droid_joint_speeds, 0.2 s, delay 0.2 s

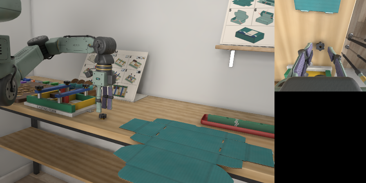R joints -30 109 74 123 -114 -93 -9, 530 -220 904, 0 0 -100, -100 -5 0, 48. Torso joints 576. Base. Camera -207 -740 1173, 87 44 -22, 46 -89 6

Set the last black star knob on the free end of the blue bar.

[0.02, -0.10, 0.15, 0.09, 0.17, 0.09, -0.01, 0.60, 0.000, 0.000, 0.000, 0.00]
